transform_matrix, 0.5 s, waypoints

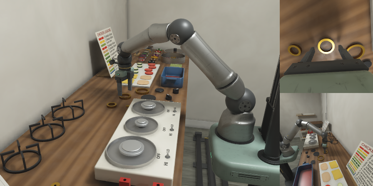R 581 -178 39, 0 0 -100, -34 -94 0, 82. Base. Camera 277 986 518, 17 -91 -38, -98 -19 1
matrix: 0.939 -0.344 0.001 0.581 -0.344 -0.939 -0.002 -0.178 0.002 0.001 -1.000 0.039; gripper: 0.082
base: 0.000 0.000 0.000

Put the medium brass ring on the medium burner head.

matrix: 0.939 -0.345 0.001 0.581 -0.345 -0.939 -0.002 -0.178 0.002 0.001 -1.000 0.015
